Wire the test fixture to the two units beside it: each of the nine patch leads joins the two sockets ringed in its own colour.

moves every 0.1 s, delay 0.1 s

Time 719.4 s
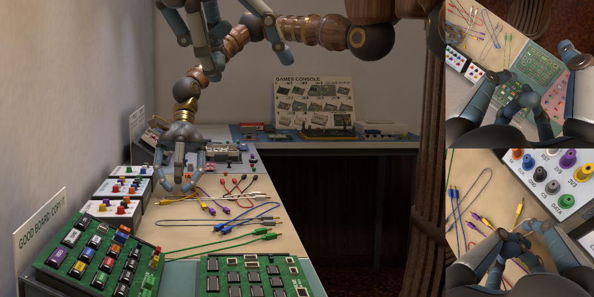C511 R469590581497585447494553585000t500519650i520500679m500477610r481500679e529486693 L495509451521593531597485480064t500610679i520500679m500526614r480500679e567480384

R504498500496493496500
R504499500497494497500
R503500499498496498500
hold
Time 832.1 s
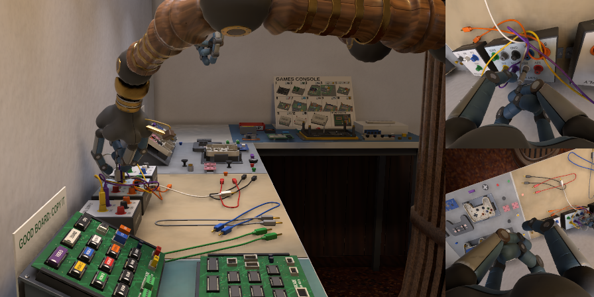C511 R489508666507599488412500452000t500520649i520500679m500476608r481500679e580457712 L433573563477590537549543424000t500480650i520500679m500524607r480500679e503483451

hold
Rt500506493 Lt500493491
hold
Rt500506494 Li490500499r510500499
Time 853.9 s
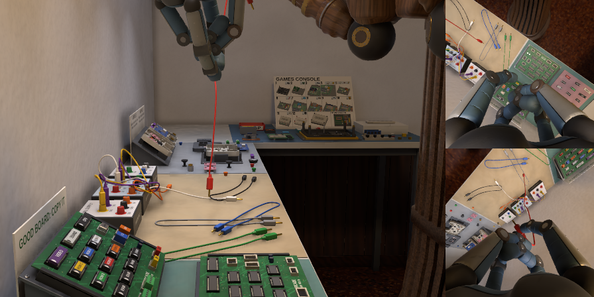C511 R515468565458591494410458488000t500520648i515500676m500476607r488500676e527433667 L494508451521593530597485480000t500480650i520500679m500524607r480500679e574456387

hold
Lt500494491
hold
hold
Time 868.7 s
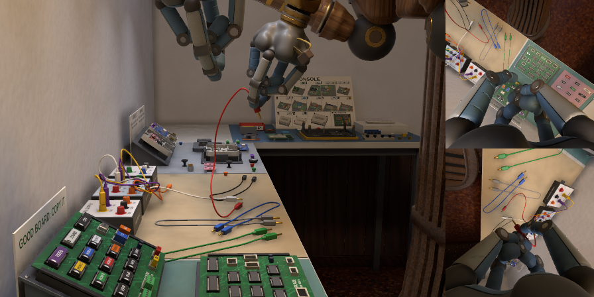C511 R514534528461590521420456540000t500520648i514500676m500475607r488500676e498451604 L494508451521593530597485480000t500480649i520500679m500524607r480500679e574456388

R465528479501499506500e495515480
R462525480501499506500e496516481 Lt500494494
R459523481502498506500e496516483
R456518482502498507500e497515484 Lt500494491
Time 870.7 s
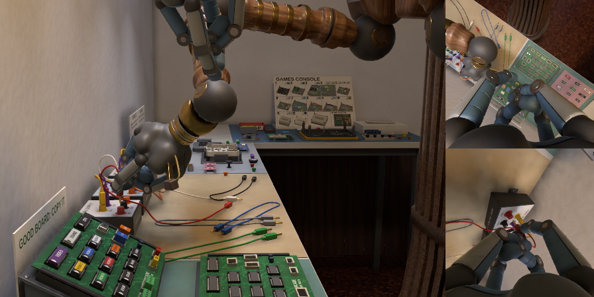C511 R446572510431566531440425527000t500520648i514500676m500475607r488500676e494476581 L495508451521593530597485480000t500480649i520500679m500524607r480500679e574456388

hold
Lt500494494
hold
R501499501499499500500 Lt500494491
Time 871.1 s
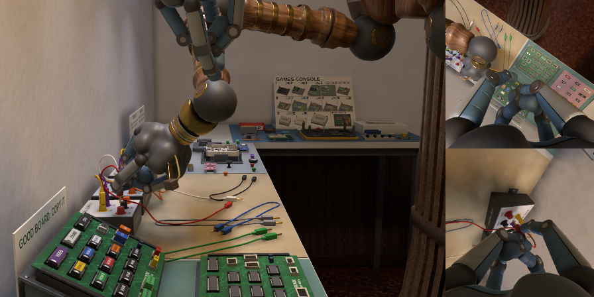C511 R446572510431566531440425527000t500520648i514500676m500476607r488500676e494476581 L494508451521593530597485480000t500480650i520500679m500524608r480500679e574456388

R502500501498498501500
R502501502498497501500
R502501503497496501500 Lt500494493
R501501503
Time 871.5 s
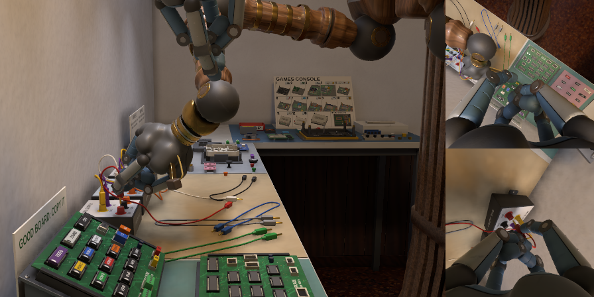C511 R446573510429566526440425527000t500520648i514500676m500476607r488500676e494475584 L495508451521593530597485480000t500480648i520500679m500524607r480500679e574456388

R501503502499499500500 Lt500494494
R501505501 Lt500494494
R500504501 Lt500494495
R500503501
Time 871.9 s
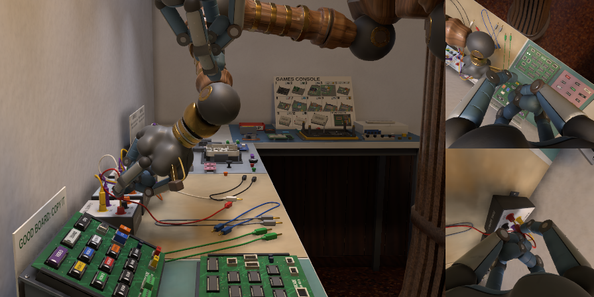C511 R446575511429566525439425527000t500520648i514500676m500476607r488500676e493476584 L494508451521593530597485480000t500480650i520500679m500524607r480500679e574456388

R501502501
R502502501 Lt500494491
hold
Lt500494491
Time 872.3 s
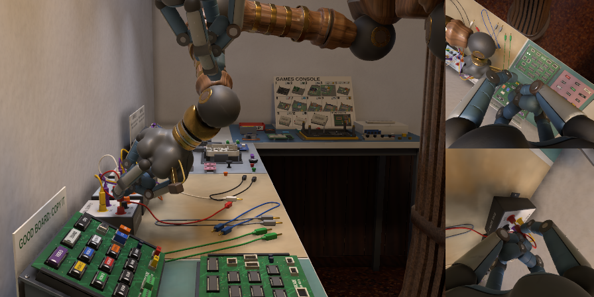C511 R446576511429566525440425527000t500520648i514501676m500476607r488501675e493477584 L495508451521593530597485480000t500480648i520500679m500524607r480500679e574456388

hold
Lt500494494
R500502501
R500505501 Lt500494495
R501508502
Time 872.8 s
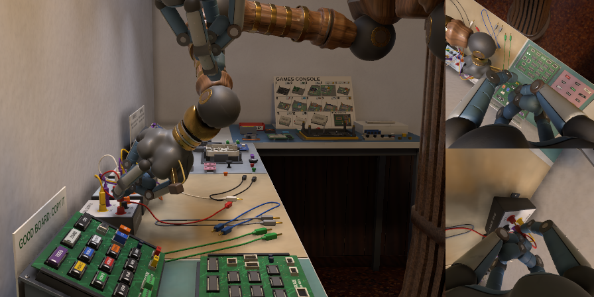C511 R446576510429566525440425527000t500520648i515501676m500476607r488501675e493478584 L495508451521593530597485480000t500480649i520500679m500524607r480500679e574456388

R501510502e500507496 Lt500494494
R500510501e500507497
R500509501e500507496 Lt500494491
R501508501
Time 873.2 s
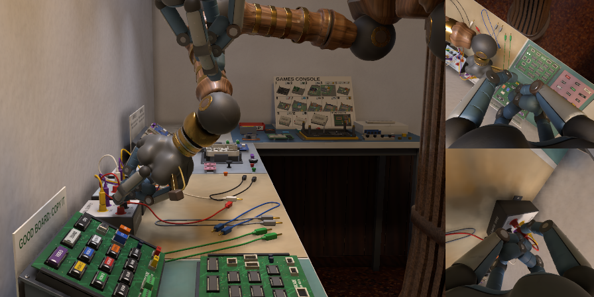C511 R446580511429566525440425527000t500520648i515501676m500476607r488502675e493480583 L495508451521593530597485480000t500480650i520500679m500524608r480500679e574456388

R501507501
R500507501t500506494 Lt500494493
R500506502
R500503502t500506495r511494494 Lt500494494
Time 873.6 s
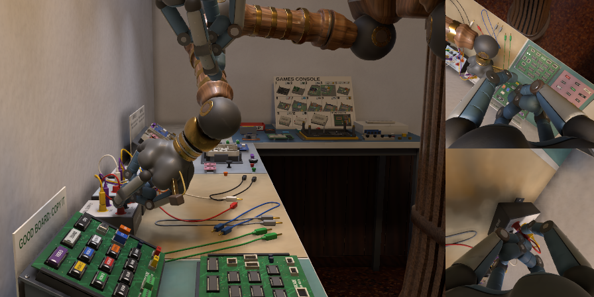C511 R446581510429566525440425527000t500520649i514503676m500476607r488505675e493481583 L495508451521593530597485480000t500480648i520500679m500524607r480500679e574456388

R500500501t500507492 Lt500494494
R500498501t500512482 Lt500494495
Rt500511484
hold
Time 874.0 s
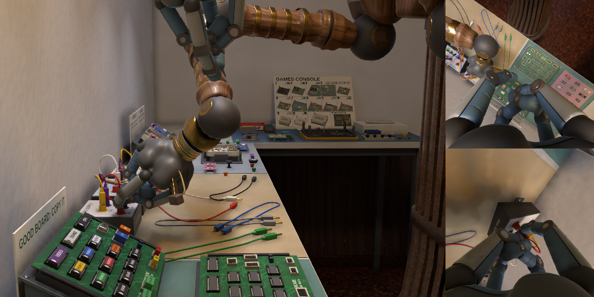C511 R446581511429566525440425527000t500521647i514501676m500477607r488502675e493480583 L494509451521593530597485480000t500480651i520500679m500524608r480500679e574456388

R501500501 Lt500494491
hold
Rt500504495i510500500r490500500 Lt500494491
Rt500504496
Rt500505496i510501500r490501500
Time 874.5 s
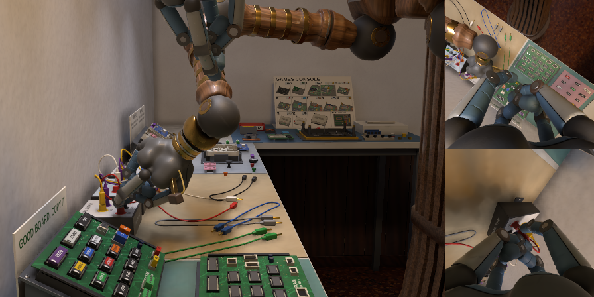C511 R446581511429566525439425527000t500521648i517501675m500476606r486502674e493480583 L495508451521593530597485480000t500480648i520500679m500524607r480500679e574456388

Ri507500501r491500501 Lt500494494
Rt500506492i500500501r497499501 Lt500494495
Rt500507489i497500501r500499501 Lt500494495
Rt500506491i496500501r503499502
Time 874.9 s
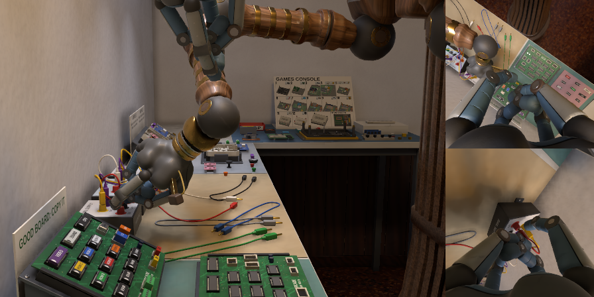C511 R446581510429566524439425527000t500520648i524501676m500476607r476502675e493480583 L495508451521593530597485480000t500480650i520500679m500524607r480500679e575456388

Rt500506493i497499502r503499502
Ri498499502r503499502 Lt500494491
Rt500506495r502499502
hold
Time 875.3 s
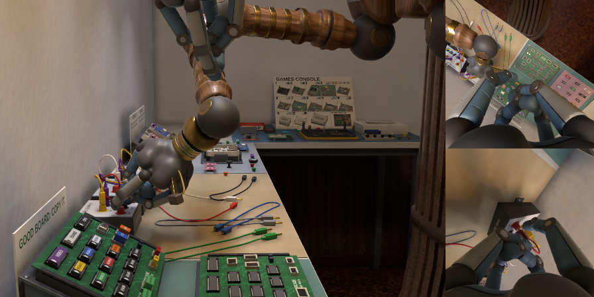C511 R446581511429566524439425527000t500520648i521500678m500476607r479501678e493480583 L494508451521593530597485480000t500480650i520500679m500524608r480500679e574456388

Rt500505495 Lt500494493
Rt500507491i499500500
Rt500511483 Lt500494494
R501496501499500498500 Lt500494494
